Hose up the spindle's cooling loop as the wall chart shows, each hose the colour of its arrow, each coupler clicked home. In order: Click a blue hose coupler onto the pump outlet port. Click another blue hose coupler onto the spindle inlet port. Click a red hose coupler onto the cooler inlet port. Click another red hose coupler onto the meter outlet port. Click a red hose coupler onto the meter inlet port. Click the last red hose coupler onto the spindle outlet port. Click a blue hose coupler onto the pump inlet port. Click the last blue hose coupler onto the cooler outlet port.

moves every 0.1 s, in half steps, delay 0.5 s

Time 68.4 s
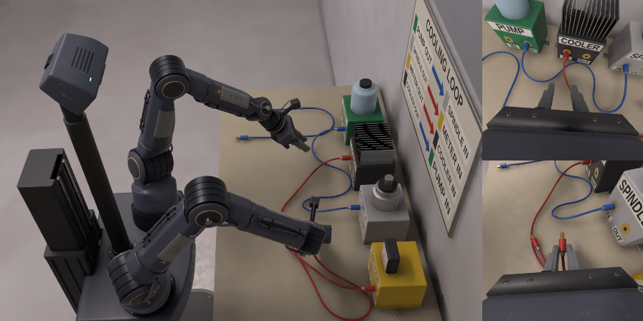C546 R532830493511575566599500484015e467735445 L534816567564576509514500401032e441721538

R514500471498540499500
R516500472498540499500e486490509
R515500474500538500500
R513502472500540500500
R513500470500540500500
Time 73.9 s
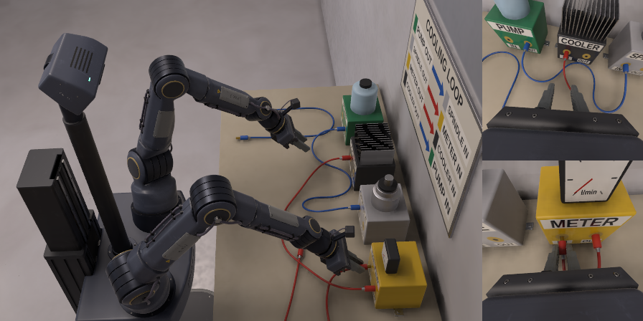C546 R564836465568573499503496400014e471738448 L534816567564576509514500401032e441721538

R526496499499500484500e509510512
R527496498500500487500
R525498496500500497500e515510486
R527496498500500503500e508508506
R520494500e503504510
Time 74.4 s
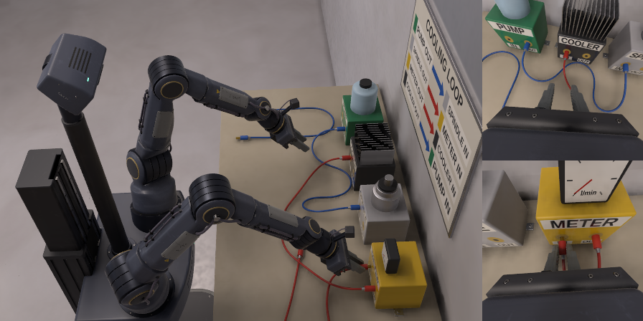C546 R564836465570571500503496400014e471739449 L534816567564576509514500401032e441721538

R510494500e499502504
R507494500500500497500
R504494501
R504494501
hold
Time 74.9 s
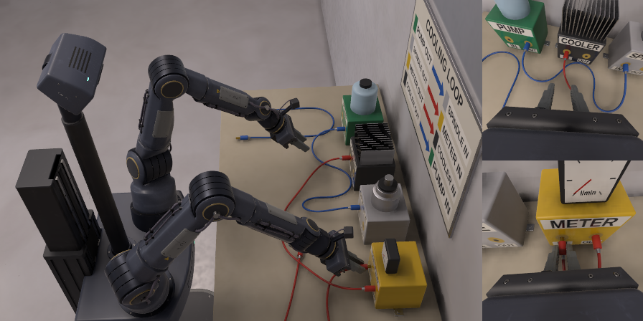C546 R564836465571571500503497400014e471739451 L534816567564576509514500401032e441721538

hold
R494494501
R484494501
R474494501
R467496500
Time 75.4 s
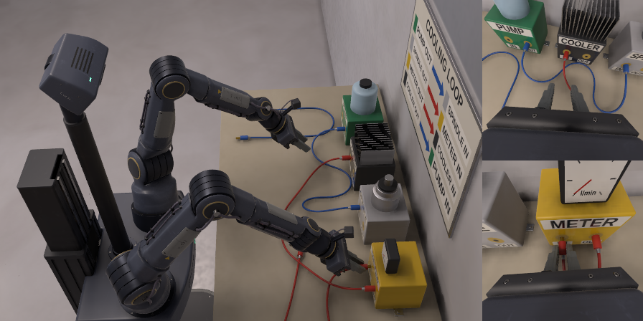C546 R564836465571571500503497400014e470738452 L534816567564576509514500401032e441721538

R464496501
R475500496
hold
R494500498
hold
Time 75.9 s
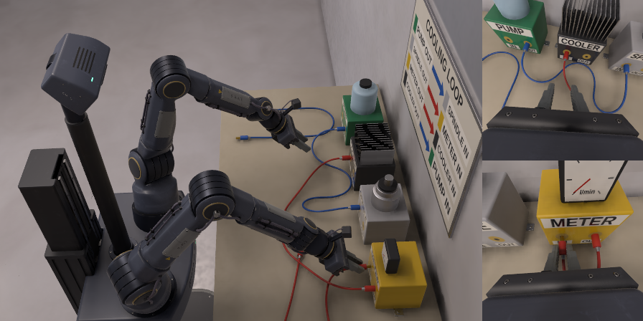C546 R562836465571570499503496400015e469737451 L534816567564576509514500401032e441721538

hold
R496502495501502506500e500500510
R500500497502504511500
R509496504503502510500e502504517
R518494506e510508500
R520498500502500501500e516512485
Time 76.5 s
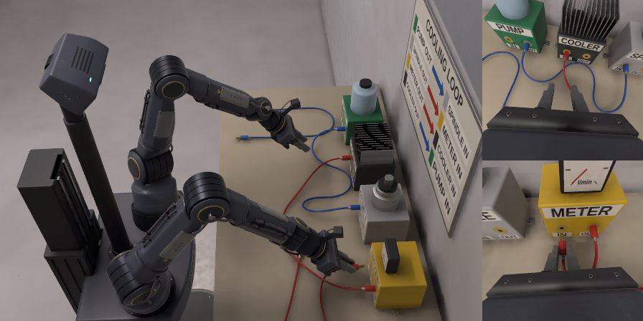C546 R558836465571570500503497400015e467735448 L534816567564576509514500401032e441721538

R520498497e517512480
R517498498e515510484
R514498498e512510487
R516498499e512510491
R517498500e513510490
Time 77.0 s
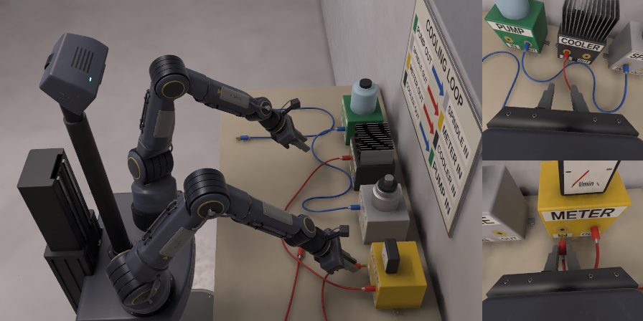C546 R560835465567574500502498400015e467736450 L534816567564576509514500401032e441721538

R517498500e514512488
R514496501500500503500e514512478
R516496499502500504500e514514471
R518496499502500504500
R520496500
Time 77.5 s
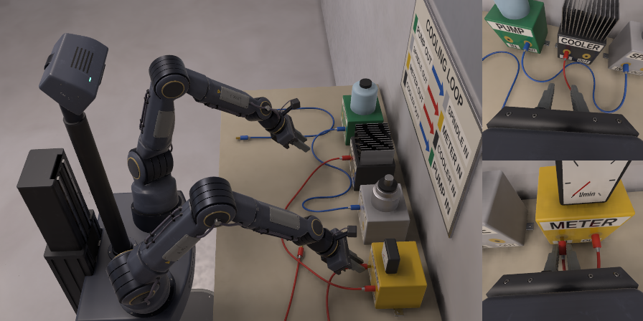C546 R564835465567574500502498400015e471738446 L534816567564576509514500401032e441721538

R520498500499500494500
R516498499500500487500
R517500500499500484500
R517500500502498484500
R518500499501498486500
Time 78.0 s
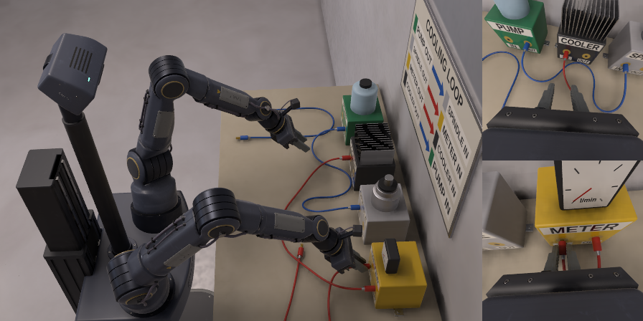C546 R566835465563577500501499400015e473740440 L534816566564576509514500401032e441721538

R520500500500500493500
R520500500499500502500
R516498499502500504500
R506498499502498501500
R500498500
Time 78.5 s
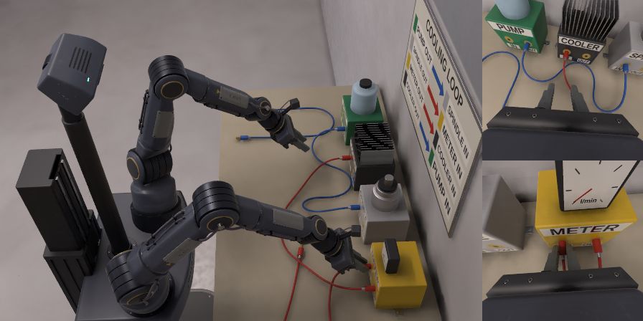C546 R567835465568574499501498400015e472740446 L534816567564576509514500401032e441721538

R497498500
R494498501
hold
hold
R496498502500500500517
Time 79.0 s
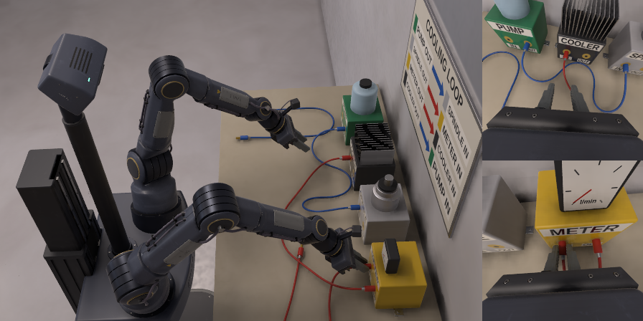C546 R567835465567575500501499400015e473740444 L534816567564576509514500401032e441721538

hold
hold
R496498499
hold
hold
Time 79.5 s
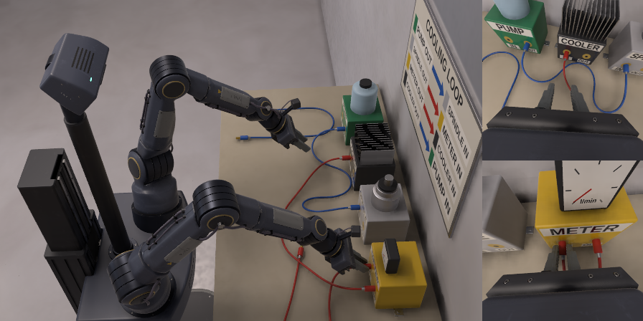C546 R567835465567574500501498400015e472739445 L534816567564576509514500401032e441721538

R494496501
R476482499
R454466501500498500500
R441460505500490500500
R440466510500480500500
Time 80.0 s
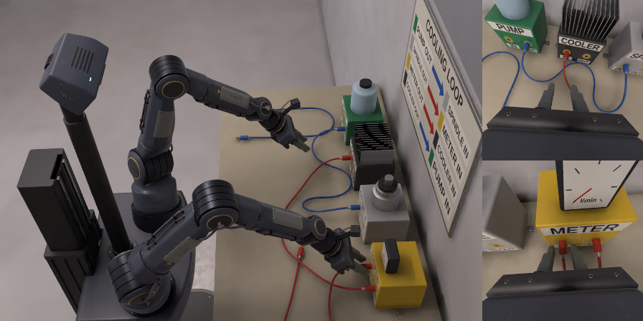C546 R566835465567574500501498400032e472739445 L534816567564576509514500401032e441721538

R449480512502472501500
R460492513500466503500
R466500512499464502500
R468500513500462500500
R466500515502462501500
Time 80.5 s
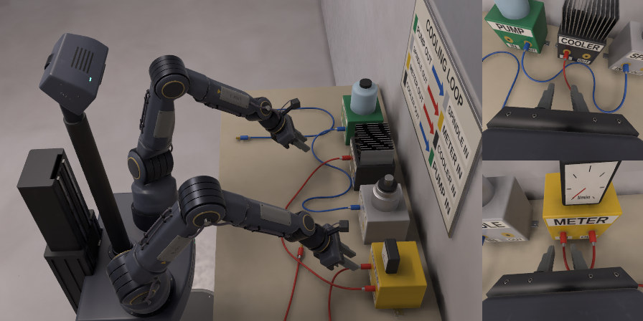C546 R557829465567574503506498400032e465733443 L534816567564576509514500401032e441721538

R468500513500462503500
R465502514499462502500
R465502514500462500500
R464502515499462502500
R465502514499462502500
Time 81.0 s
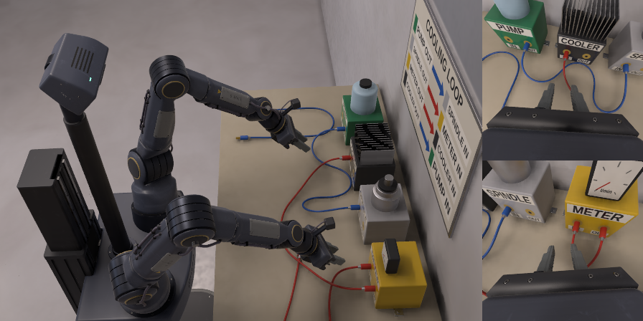C546 R548827469563575523536498407032e460731429 L534816567564576509514500401032e441721538

R465502516502462501500
R464504515502462501500
R465504514500462500500
R463504512499462502500
R463506512499462502500
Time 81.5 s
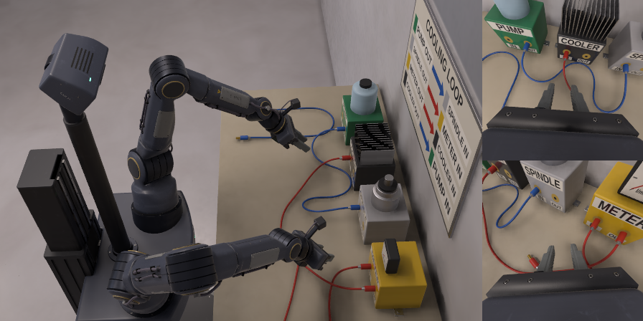C546 R539828472551576541564498423032e461740405 L534816566564576509514500401032e441721538

R463506512499462502500
R464506511500464500500
R467506510500466500500
R473506510500472500500
R480504507499480502500
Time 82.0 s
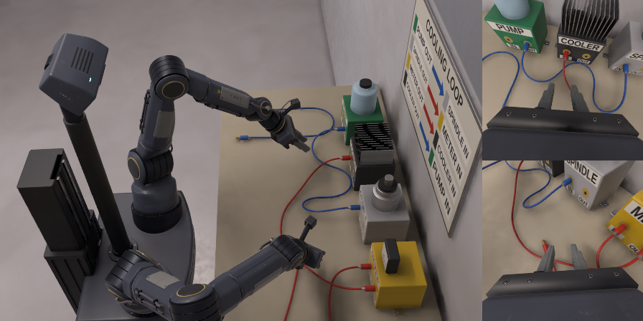C546 R530829475534576555586499449032e462754389 L534816566564576509514500401032e441721538

R488500503500490500500
hold
R497500500500500500500
hold
R498502503500502500503
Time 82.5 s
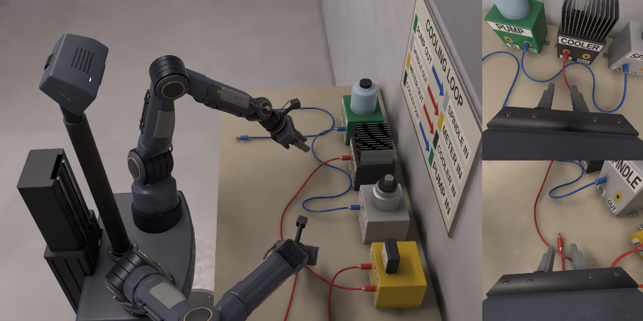C546 R523831478517577562597499475032e465766382 L534816566564576509514500401032e441721538

R500512510500508500500
R503526520500514500500
R502536527499520502500
R502538527499522502500
R502536524500518500500
R503534520501510498500
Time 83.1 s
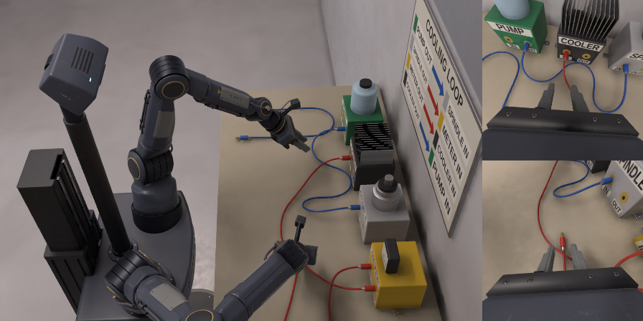C546 R522831478515577562597499478032e465767382 L534816566564576509514500401032e441721538

R502534514500504500500
R502530511
R502516507
L497498500
hold
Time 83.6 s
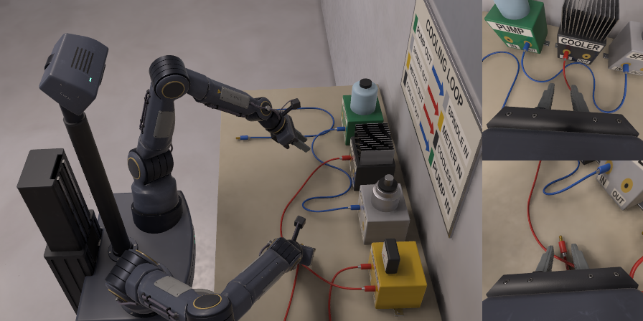C546 R523840484523577559593500463035e470763389 L534816567564576509514500401032e441721538

R497498500500500500465
hold
hold
hold
hold
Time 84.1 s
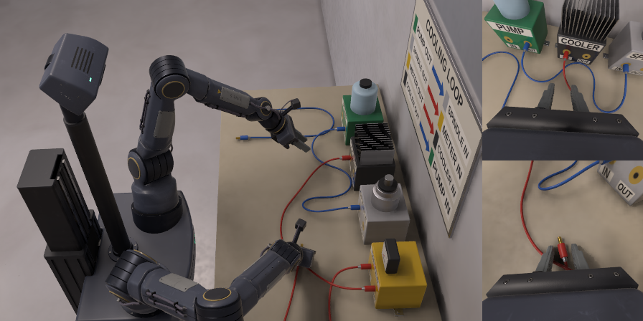C546 R524846486524577559592500461035e473764393 L534816567564576509514500401032e441721538

hold
hold
hold
hold
hold
R499500502
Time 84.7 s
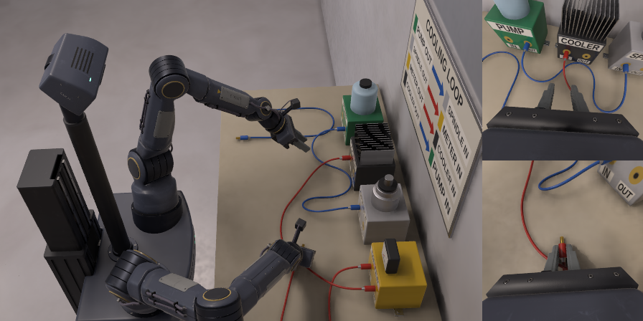C546 R524846486524577559592500461014e473764393 L534816566564576509514500401032e441721538

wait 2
R498472496500502500500
R498446493500506500500e474464498
R507444498500516500500
R518460509502528501500
R530476517500536503500
R531484518500538503500
R531488518502540501500
R530492517502538501500
R530492517503540502500
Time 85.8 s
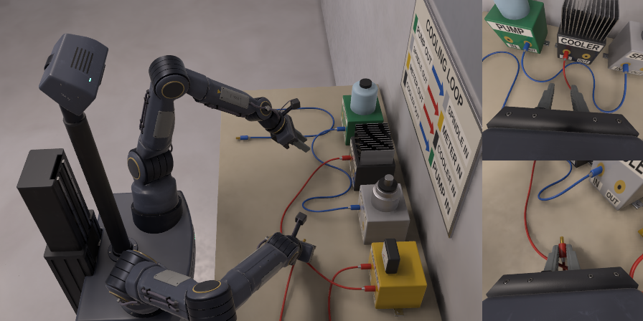C546 R525837486529577557589501454014e470757393 L534816566564576509514500401032e441721538

R528494516503540502500
R530492517503540502500
R530494517502538501500e481470618
R529496514502540501500e479480617
R529494514503540500500e480488610
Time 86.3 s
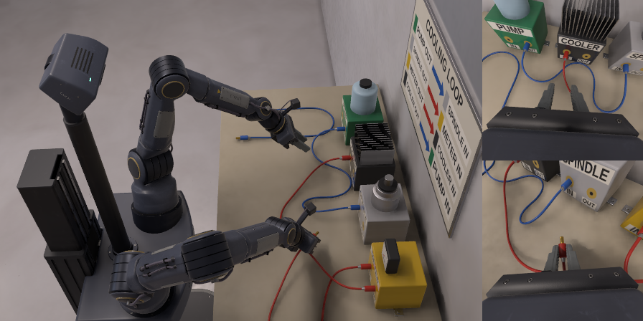C546 R533835491544577546568504427014e468741414 L534816567564576509514500401032e441721538

R529496514504540501500e485500596
R528498516503538502500e489508587
R526502515502538501500e493514575
R528502513503536500500e499518564
R540504510503530500500e516526545
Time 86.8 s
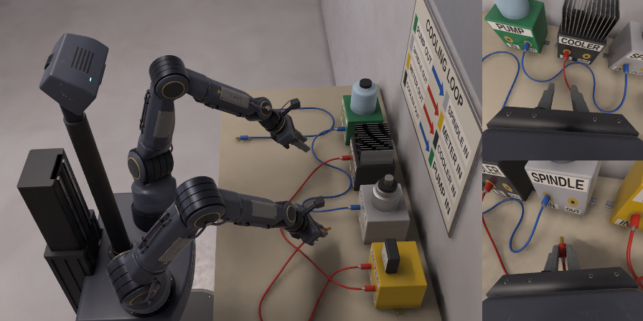C546 R541833495556577530539507408014e464732442 L534816567564576509514500401032e441721538

R550506507503520500500
R552510501500512500500
R546510499
R527504498
hold
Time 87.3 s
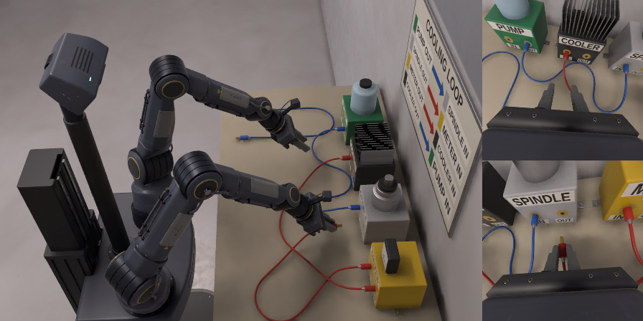C546 R549834499563577512507511401014e461734463 L534816567564576509514500401032e441721538

hold
hold
hold
R498498499
hold
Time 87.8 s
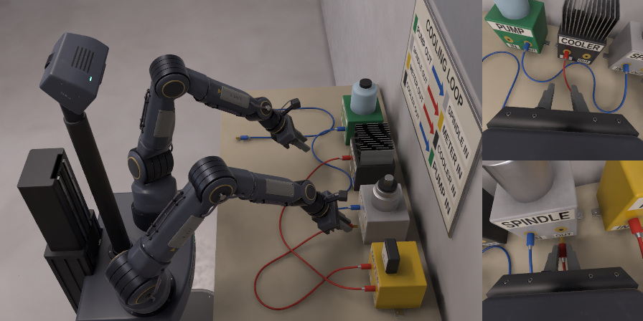C546 R560836500563577508499511401014e469741466 L534816567564576509514500401032e441720539

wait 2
R508496499502500501500
R518496499
R521498496
R517498498
R516496499
R516498499
R516498499
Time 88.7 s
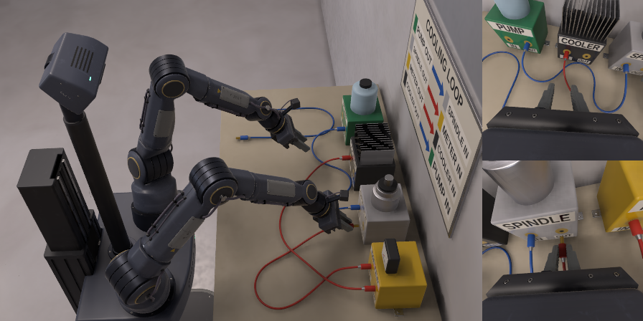C546 R561835500563577508499511401014e470742465 L534816567564576509514500401032e441720539

R518498499
R517498498
R518498499
R521498498
R524498498
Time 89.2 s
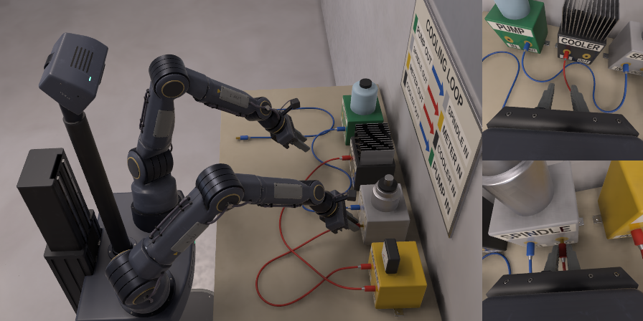C546 R566835500562578508499511401014e473744462 L534816567564576509514500401032e441720539

R521498498
R521498498
hold
hold
R512498497
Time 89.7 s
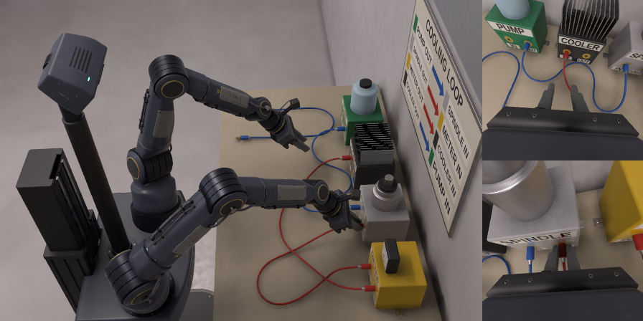C546 R568835500562578508499511401014e476746461 L534816567564576509514500401032e441721538

R502498497
R498498499
R496498499
hold
hold
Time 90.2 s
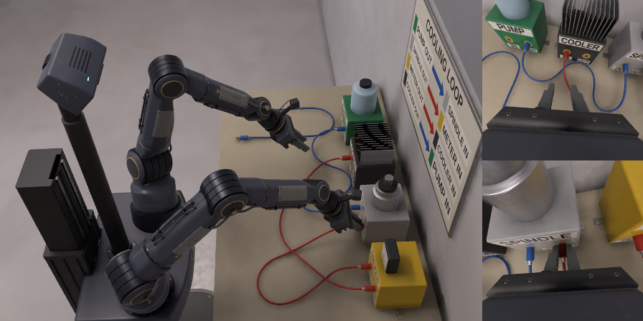C546 R568835500561579508499511401014e476747460 L534816567564576509514500401032e441721538

hold
hold
R497498498500498500518
hold
R496498499500500500500
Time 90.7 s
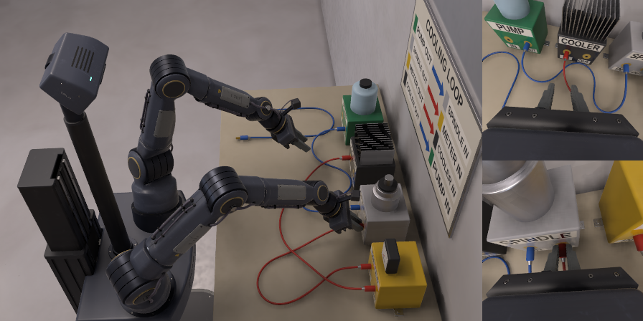C546 R568835500563577508499511401014e475746461 L534816567564576509514500401032e441720539

hold
hold
hold
R488490496 L492496504502496497497
R469474494 L481490516503488492500
R451458488 L467484528504478488500
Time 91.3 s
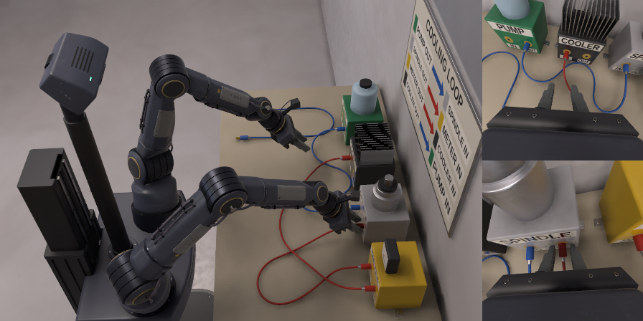C546 R568835500563577509500511401032e475746461 L534816567564576509514500401032e441720539

R442454474498500499500 L457480538506472482500
R445462453 L456482542507468480500
R449470432496500499500 L456484542506466482500
R454478415496498499500e454460458 L460486540505464486500
R456480409493498500500 L462490537506464489500
R456482409 L468494533505462494500e513504437
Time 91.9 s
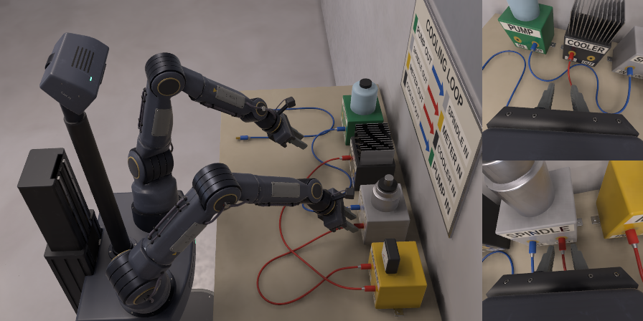C546 R562831499563577509500511401032e470740460 L531815570566573516522501402029e437719540

R454480408494500501500 L468498533504460495500e524508415
R454480408494500498500 L471498528504462495500e532516404
R456480409494498498500 L471500528504462495500e537524400
R455480411493498500500 L471500528502462497500e541530403
R458482413 L475500526502462497500e536528432
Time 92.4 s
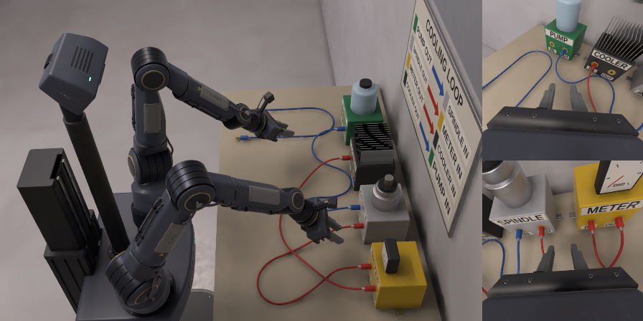C546 R550824481564577507501508400032e458729451 L520811580568562539550501413029e429717543

R463484427496500499500 L475504526501460498500e529516474
R471488446496500499500 L474508525500460500500
R481492468 L474508525500462500500
R491496486 L475506524500462500500
L476506522500460500500
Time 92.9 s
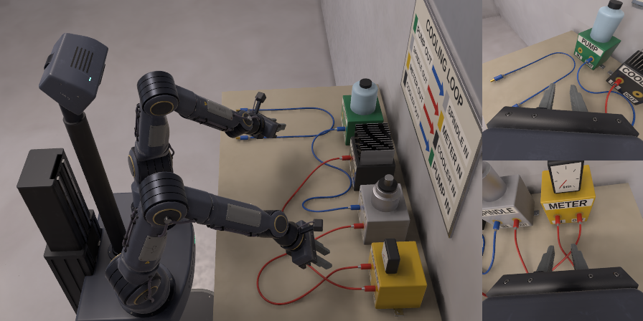C546 R539819458564577504502503400032e445722436 L513811588552558562576500435029e436722520

L476508522500460500500
L477508520498462499500
L478508519498462499500
L478508519498460499500
L480508517498460499500
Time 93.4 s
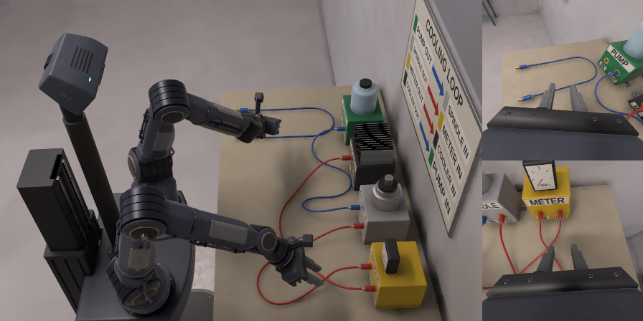C546 R533816445564576502503500400032e437721427 L507813595529557577594500465029e443724519

L480508517497462498500
L479510514498462496500
L480510513498462496500
L483512512497462498500
L483512512497462498500
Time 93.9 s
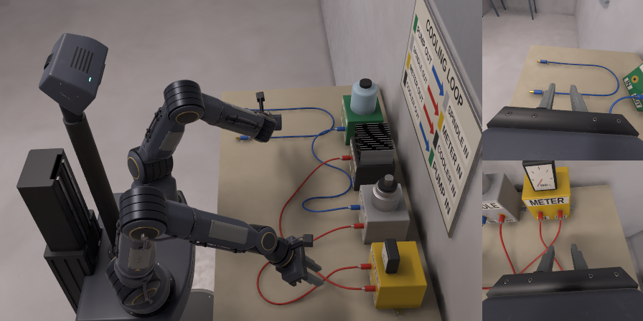C546 R533816446564576502503500400032e437721427 L502815600501558582600499499029e452728521

L484512511497462498500
L486510509496462495500
L486512509496462495500
L488514509495462496500e536526522
L488514509494462495500e536528525
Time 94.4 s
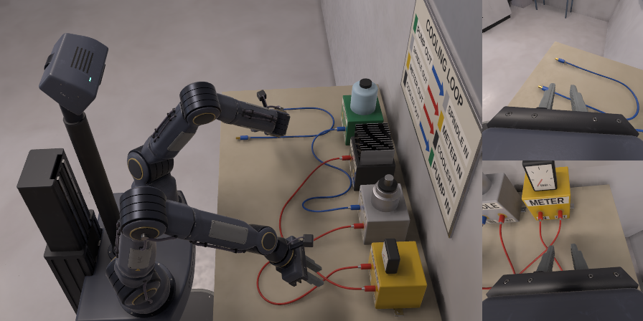C546 R533816445564576502503500400032e437721427 L497818603475560576594497533029e461732525

L490514507495462494500e531526528
L490512507496462495500
L490514507496462495500
L491514506496464495500
L491514506495462494500
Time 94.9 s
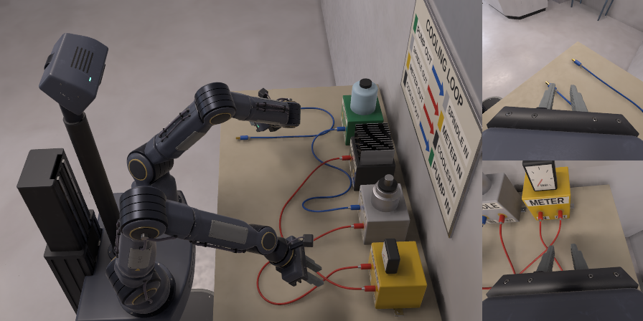C546 R533816446564576502503500400032e437720427 L494821606453563561577496563029e470738531

L491514506495462494500
L491514506495462494500
L492514504495462496500
L494512505495462496500
R498500499 L495512504496464495500
